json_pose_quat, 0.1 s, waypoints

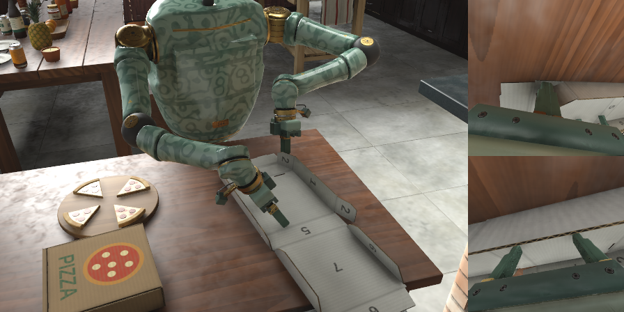R 609 -39 18, 1 52 -85, -100 1 0, 94. L 409 110 25, 30 -13 -95, 95 -3 30, 0. Base. Camera 1359 -466 718, -78 33 -53, 41 91 -3
{"right": {"position": [0.609, -0.039, 0.018], "rotation": [0.192, -0.676, 0.686, 0.189], "gripper": 0.094}, "left": {"position": [0.409, 0.110, 0.025], "rotation": [0.152, 0.714, 0.681, 0.065], "gripper": 0.000}, "base": [0.000, 0.000, 0.000]}

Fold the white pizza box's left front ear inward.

{"right": {"position": [0.609, -0.040, 0.009], "rotation": [0.187, -0.674, 0.689, 0.188], "gripper": 0.095}, "left": {"position": [0.443, 0.074, 0.028], "rotation": [0.127, 0.710, 0.687, 0.092]}, "base": [0.000, 0.000, 0.001]}
